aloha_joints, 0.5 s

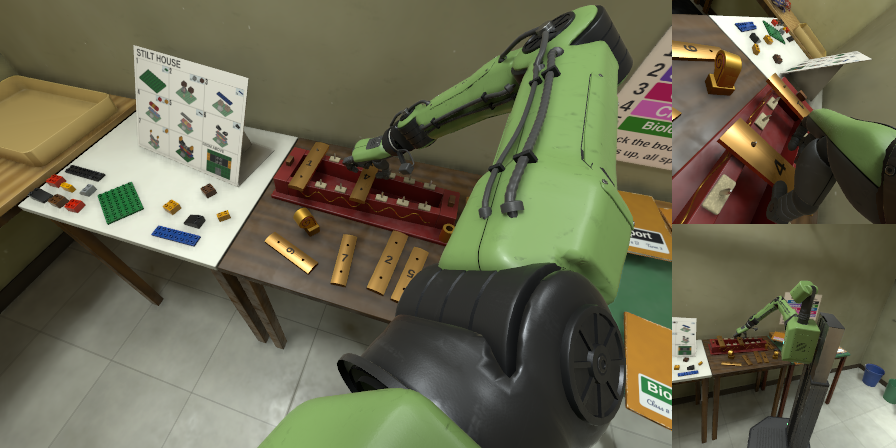R joints -50 106 84 10 78, 457 -539 94, 9 -21 -97, 91 41 -1, 29, tips 16 16 107, 16 77 107, 6 44 74, -10 40 66. Torso joints 654. Base. Head -46 53. Camera 102 -54 661, 42 -43 -80, -72 -70 0
[-0.877, 1.844, 1.469, 0.181, 1.367, 0.30, 0.016, 0.016, 0.107, 0.016, 0.077, 0.107, 0.006, 0.044, 0.074, -0.010, 0.040, 0.066, 0.654, 0.000, 0.000, 0.000, -0.801, 0.921]

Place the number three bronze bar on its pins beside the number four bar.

[-0.877, 1.841, 1.472, 0.179, 1.365, 0.30, 0.016, 0.016, 0.107, 0.017, 0.078, 0.108, 0.006, 0.044, 0.074, -0.010, 0.040, 0.065, 0.665, 0.000, 0.000, 0.000, -0.801, 0.921]
